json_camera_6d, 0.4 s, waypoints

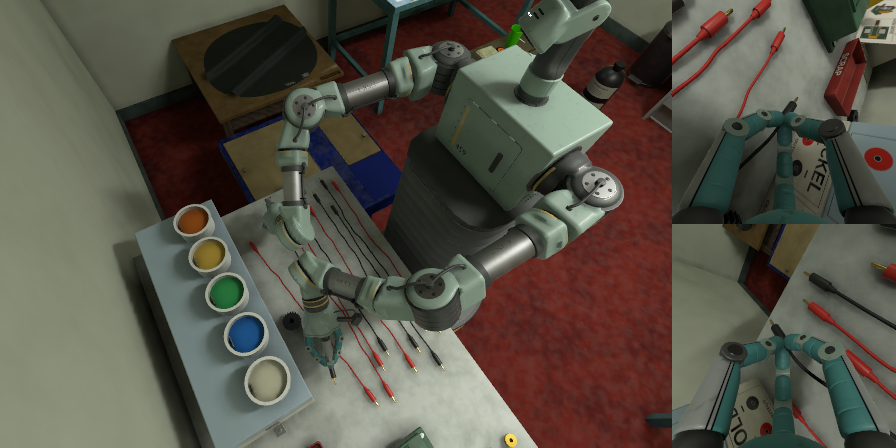R -189 -35 1078, -39 -22 89, 34 87 37, 3, tips 0 -9 145, 9 3 146, -9 3 146. L -16 329 882, 19 94 28, 22 23 -95, 2, tips 0 8 146, 9 -4 145, -9 -4 145. Base. Camera 1788, 2 -48 -88
{"right": {"position": [-0.189, -0.035, 1.078], "rotation": [0.856, -0.444, 0.265, 0.337, 0.868, 0.365], "gripper": 0.003, "thumb": [0.000, -0.009, 0.145], "index": [0.009, 0.003, 0.146], "middle": [-0.009, 0.003, 0.146]}, "left": {"position": [-0.016, 0.329, 0.882], "rotation": [0.957, -0.239, 0.163, 0.220, 0.234, -0.947], "gripper": 0.002, "thumb": [0.000, 0.008, 0.146], "index": [0.009, -0.004, 0.145], "middle": [-0.009, -0.004, 0.145]}, "base": [0.000, 0.000, 0.000]}

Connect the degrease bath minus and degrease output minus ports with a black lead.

{"right": {"position": [-0.178, -0.035, 1.052], "rotation": [0.672, -0.620, 0.405, 0.474, 0.780, 0.408], "gripper": 0.000, "thumb": [0.000, -0.008, 0.145], "index": [0.006, 0.003, 0.144], "middle": [-0.005, 0.003, 0.144]}, "left": {"position": [0.024, 0.301, 0.881], "rotation": [0.993, -0.075, 0.094, 0.110, 0.253, -0.961], "gripper": 0.000, "thumb": [0.000, 0.006, 0.145], "index": [0.005, -0.002, 0.144], "middle": [-0.005, -0.004, 0.144]}, "base": [0.000, 0.000, 0.000]}
